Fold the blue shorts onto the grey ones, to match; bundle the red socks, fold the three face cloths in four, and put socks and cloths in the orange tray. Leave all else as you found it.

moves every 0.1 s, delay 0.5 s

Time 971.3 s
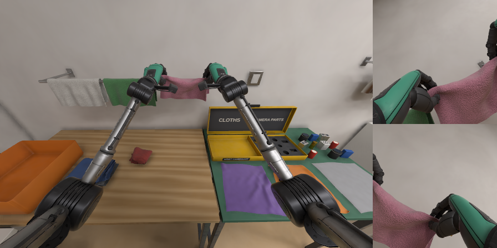C534 R524537400474552582500416554003t515535624i521553625m505553625r488551621l473555609e570580285 L476538398516552584501585447005t516459622i521440624m504439624r487444621l473440609e432581284 E500532

hold
hold
hold
hold
hold
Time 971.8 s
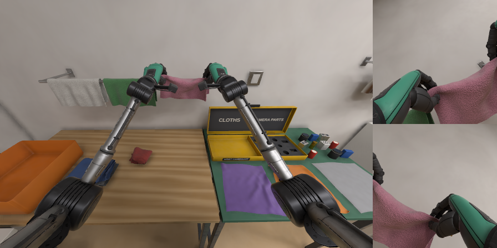C534 R524537400474552582500416553003t515535624i521553625m505553625r488551621l473555609e570580285 L476537398516552584501585447005t516459622i521440624m504439624r487444621l473440609e432581284 E500532

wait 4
Rt501518494i499491496m500495498r500499500 Lt501490496i500506498m500503499
Rt502524490i499487494m500493497r500498499l500499500 Lt502484493i500510496m500505498r500501499
Rt503525490 Lt502483493i500510497
Ri499486494 Ll500501500
Lr500501500
Rm500493497 Lt502483493i499511497m500506499l500502500
Rt502525490l500499500 Li499511496
Ri499485494 Lr500501500
Rm501493497 Lt502482492i500512496m501507498l500501500
Rm501492497 Lm501507497l500501500
Ri497484494 Lr500501500
R500498498i497484494m501492496 L500498498t502481492i499512496l500501500
R500495495500501500500t502526489m501492496 L500495495
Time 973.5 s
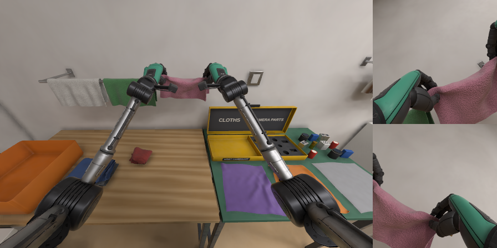C534 R524537400474552582500416553001t515537624i521554625m503552625r488550620l473553609e570580285 L476537398516552584501585447002t515457622i520441625m504440625r488445621l473442609e432581284 E500532

R500492491i500483493m501492496 L500492493499501499500r500501500
R500491489500502499500 L500490491499502499500t502481491i499513495m500507497
R500491489499502499500 L499489490l500501500
R499491489 L499490489499501499500r500501500
R499491488499501499500 L500490489499501499500
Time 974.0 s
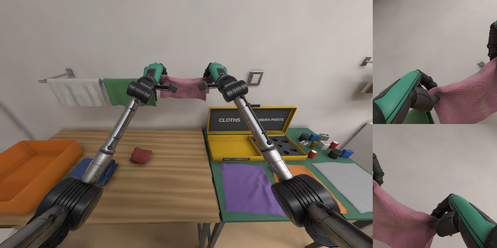C534 R524536399475552582500415553001t515536624i520554626m504551625r488550620l473553609e570580285 L476537397516552584500585447002t516457622i521441625m504441625r488447621l473443609e432581284 E500532

R500491486499501499500 L500490488498502499500
R500491485499501499500 L500490487r500501500
R500492485 L500491485498501499500
R500492484498500500500 L500493484
R501493483 L500493483498501500500
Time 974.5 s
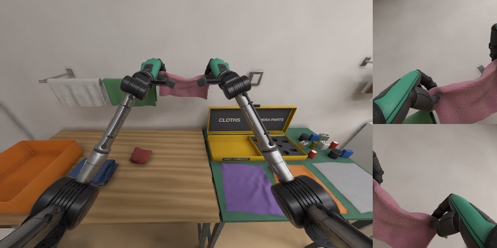C534 R524531393478553582501416554001t513536624i516554626m504551625r488549620l473553609e570580284 L476531392519553583501584446001t515457622i520441625m504441625r488448621l473444609e430580284 E500532

R501492481498500500500 L500493481498501500500r500499500
R501493479497500500500 L500493479498501500500
R500493478497499500500 L500494479497500499500
R500494479497499500500 L499494480497500499500r500501500
R501496481497499500500 L500496482497501500500
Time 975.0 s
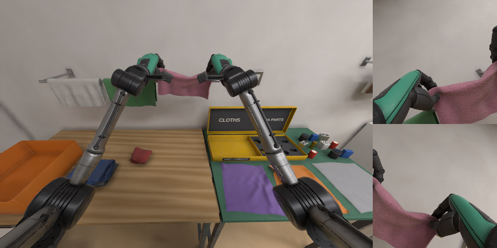C534 R524527385479555581501417556001t513536624i517554626m504551625r488549620l473553609e572581283 L476527384521555581500582443001t515457622i520441625m504441625r488449621l473444609e427580283 E500532

R500498484496499501500 L500499485496501500500e494498499
R500501486496500501500 L500502487495501500500r500499500
R500506488495500500500 L500507488495501500500
R500512489494499500500 L500513489494500500500
R500516489494499501500 L500517490494500499500r500501500
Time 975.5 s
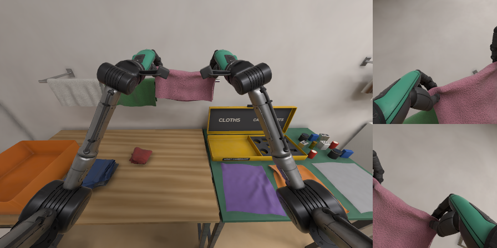C534 R525525374478558578500420560001t513536624i517554626m504551625r488549620l473553609e574582282 L475525373522559578500580440001t515457622i520441625m504441625r487449621l473444609e426581282 E500532

R501519490493500501500 L500519491494501499500
R500521492493500500500e506506493 L500522493493501500500
R499521495493499500500 L500521495493500500500
R500522498493499500500 L500520497494500500500r500499500
R501520499494500500500 L500519499494500500500
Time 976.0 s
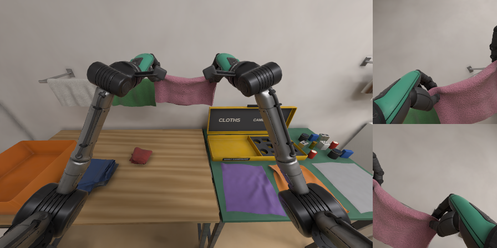C534 R525529367476565572501426567001t513536624i517553626m504551625r488549620l473553609e574584280 L476530367523566572500574432001t515457623i520441625m504441625r487448621l473444609e424583280 E500532

R500519500494500500500 L500519500494500500500
R499518500494500500500 L500518501494500500500r500501500
R500518501494500500500 L500518501494500500500
R500518501495500500500 L500519501494500500500
R500518501495500500500 L500518501495500500500r500499500
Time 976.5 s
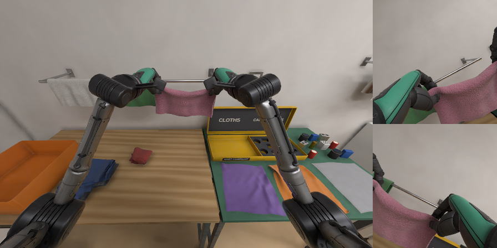C534 R525541364475573564500434575001t513536624i517553626m504551625r488549620l473553609e576587276 L475541364524573564500566424001t515457623i520441625m504441625r487448621l473444609e423586276 E500532

R500518501495500500500 L500518501495500500500
R500518501495500500500 L500518501495500500500
R500518501495500500500 L500518501495500500500r500501500
R500517501495500499500 L500517501496500500500
R500517501495500499500 L500517501496500500500
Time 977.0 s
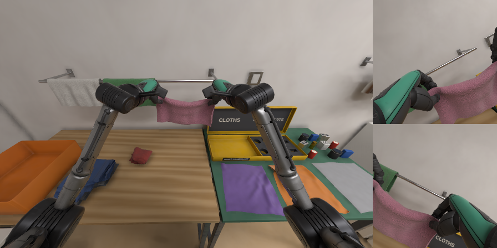C534 R525551365475579556501442582001t513536624i517553626m504551625r488549620l473553609e576589274 L475552365524579556500557418001t515457623i520441625m504441625r487449621l473444609e423589274 E500532

R499517502496500500500 L500516502496500500500r500499500
R499517502496500500500 L500516502496500500500
R500515502496500500500 L500516502496500500500
R500515502496500500500 L500515502496500500500r500501500
R500515503496500500500 L500515503496500500500
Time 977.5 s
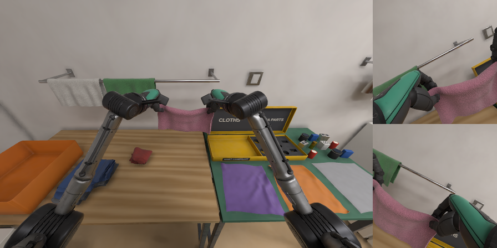C534 R525561365476584549500450586001t513536624i517553626m504551625r488549620l473553609e576591272 L476561365524584549500550414001t515457623i520441625m504441625r487449621l473444609e423591272 E500532

R500514503497500500500 L500514503496500500500
R500513503497500500500 L500513503497500500500r500499500
R500513502497500500500 L500513502497500500500
R500512502497500500500 L500512502
R500511503497500500500 L500511503498500500500r500501500
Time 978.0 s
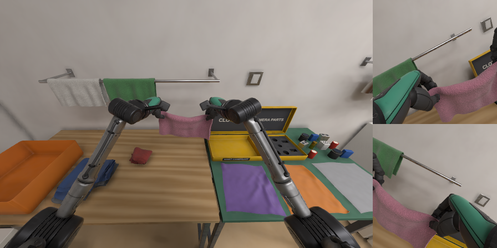C534 R524570366476587542500456590001t513536624i517553626m504551625r488549620l473553609e576593271 L476570366524587543500544410001t515458623i520441625m504441625r487449621l473444609e423592270 E500532

R500511503 L499511503498499500500
R500508502499500500500 L500508502498499500500
R500504501499500500500 L500504501499500500500r500499500
hold
hold
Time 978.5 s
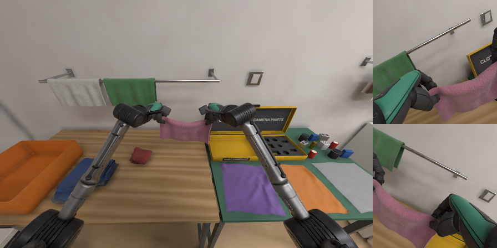C534 R524577368476589538500461592001t513536624i517553626m504551625r488549620l473553609e575593270 L476577368524589538500539408001t515458623i520441625m504441625r487448621l473444609e424593269 E500532

Lr500501500
hold
E500505
Lr500499500 E500526
E500554
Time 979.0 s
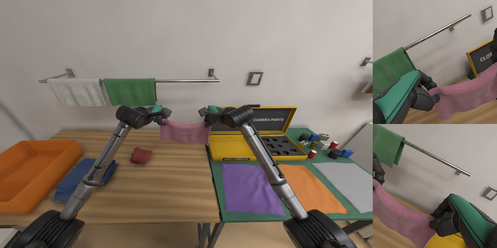C534 R524579368475590536500462593001t513535624i517553626m504551625r488549620l473553609e575594269 L476579368524590537500538407001t515458623i520441625m504441625r487448621l473444609e424593269 E500532

E500578
Lr500501500 E500583
E500564
hold
Lr500499500
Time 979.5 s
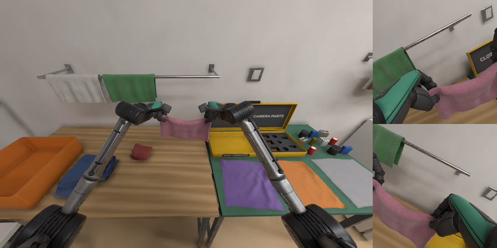C539 R524577369475590536500462593001t513535624i517553626m504551625r488549620l473553609e575592270 L476577369524590537500538407001t515458623i520441625m504441625r487448621l473444609e424591270 E500536

hold
hold
Lr501500500
Lr500501500
hold
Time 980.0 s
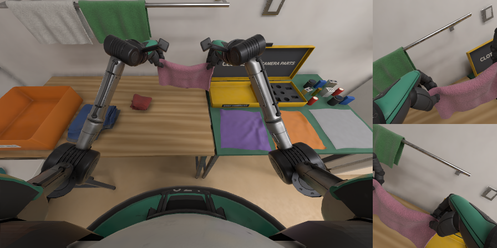C557 R525571373476590536500462593001t513535624i517553626m504551625r488549620l473553609e575585274 L476571373524590537500538407001t515458623i520441625m504441625r487449621l473444609e424585274 E500554

R500502501 L499502501
R499505503 L498505503499500500500
R497508505499500500500 L497507505r500499500
R497509506 L497508506
R497509506 L497510507
R497510506500500499500 L496511506499500501500r500501500
R497511506499501499500 L496510506
R497512507 L496511506
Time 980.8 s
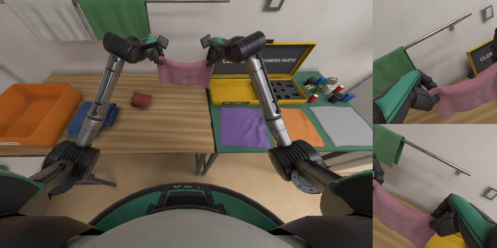C557 R524572374476590536500463593001t513535624i517553626m504551625r488549620l473553609e575585274 L475572374524590536500537407001t515458623i520441625m504441625r487449621l473444609e424585274 E500554

R497512507 L497512506499500500500r500499500
R498513506499500500500 L497513507e497499500
R498514506 L497513507
R497515506 L497515506r500501500
R497515506500500499500 L497516505499499501500
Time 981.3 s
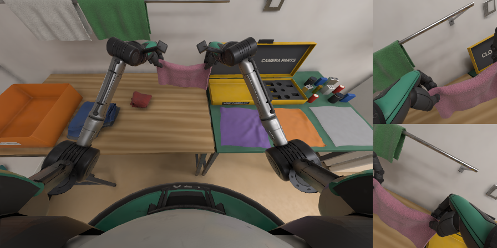C557 R523578378477591535501464593001t513535624i517553626m504551625r488549620l473553609e573586275 L473578378523591535500536407001t515458623i520441625m504441625r487449621l473444609e424585274 E500554

R498516505 L497516505
R498516504 L498516505r500499500
R499518504499500500500 L498517504
R499517504 L498517503
R499518503 L499518503r500501500
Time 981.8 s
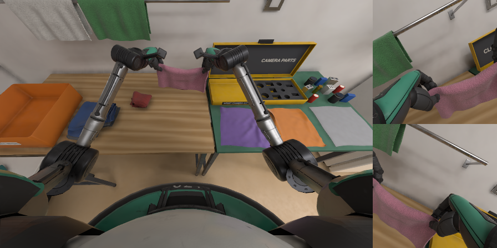C557 R521585381477591534500465594001t513535624i517553626m504551625r488549620l473553609e571586275 L472585381523591534500535406001t515458623i520441625m504441625r487448621l473444609e423585273 E500554

R500519502 L500520502
R500520502 L500520501
R500522501 L499521501r500499500
R500522500 L500522501
R500520500 L500521500
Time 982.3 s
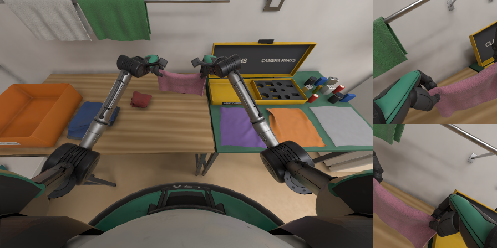C557 R521595384477592533500466594001t513535624i517553626m504551625r488549620l473553609e570587273 L471594384522592533500534406001t515458623i520441625m504441625r487448621l473444609e424586272 E500554

R500517499 L500518499r500501500
R500516495501500500500e503504492 L500515495501500500500
R500514490503500500500e505506488 L500514490502501500500
R500512486504501500500 L500512486504501500500r500499500
R500512483504500500500 L500512483504500500500
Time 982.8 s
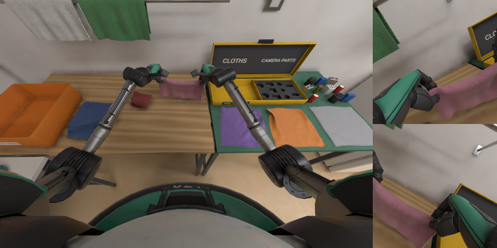C557 R521606385477592533500466594001t513535624i517553626m504551625r488549620l473553609e569589271 L471606385522592533500534406001t515458623i520441625m504441625r487448621l473444609e425588269 E500554

R500512483504500500500 L500512483504500500500
R501512485503500500500 L500512485503500500500r500501500
R500512486503500500500 L501512486503500500500
R500511487503500500500 L501512486503500500500
R500511486503500500500 L501511486503500500500r500499500
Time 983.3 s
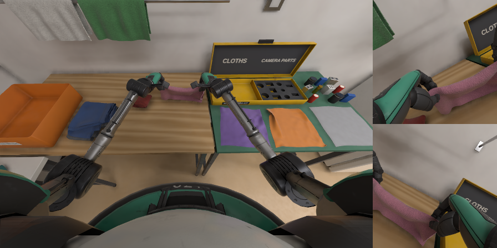C557 R520614380478590537500462593001t513535624i517553626m504551625r488549620l473553609e570593264 L471614380523590537500538407001t515458623i520441625m504441625r487449621l473444609e424592262 E500554

R500511486503500500500 L500510486503500500500
R499511486503500500500 L500510486503500500500
R499510487503500500500 L500510487503500500500r500501500
R500509488 L500510487
R500509488502500501500 L500509488502500500500
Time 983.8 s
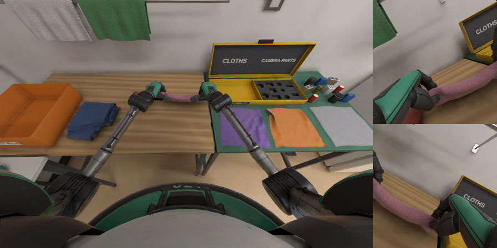C557 R521620373478588543500456590001t513536624i517553626m504551625r488549620l473553609e571597254 L471620373522588542500543410001t515458623i520441625m504441625r487449621l473444609e424596252 E500554

R500509488503500500500 L501509488503500500500r500499500
R500508488503500500500 L501509488503500500500
R500507488502500500500 L500508488502500500500
R500507489502500500500 L500507489502500500500r500501500
R500507490503500500500e498502487 L500506489503500500500
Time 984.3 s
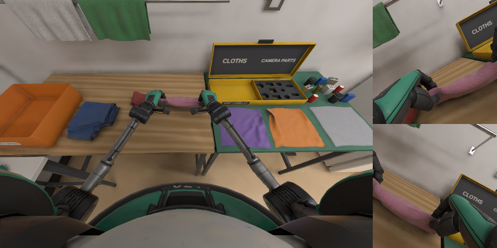C557 R520625366478586547500452588001t513536624i517553626m504551625r488549620l473553609e570600245 L470625366522586546500548412001t515457623i520441625m504441625r487449621l473444609e425598244 E500554

R500507490e500501488 L500507490
R500507491502500500500e500501490 L501507491502500500500r500499500
R500507491502501500500e500501491 L500506492502500500500
R500506492e499501491 L500506491502500500500
R500505492502500500500 L500505492r500501500
